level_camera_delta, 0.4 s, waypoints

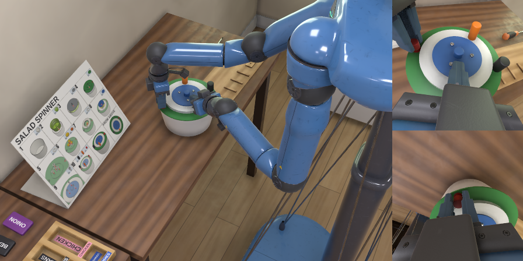R -121 1319 1334, 0 100 0, -26 0 97, 19. L -5 1309 1340, -45 51 73, 85 0 53, 0. Base. Camera 1458, 0 74 67, 100 0 0

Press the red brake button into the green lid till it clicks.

R499520501500500500482 L500508499498500499501 B500500500
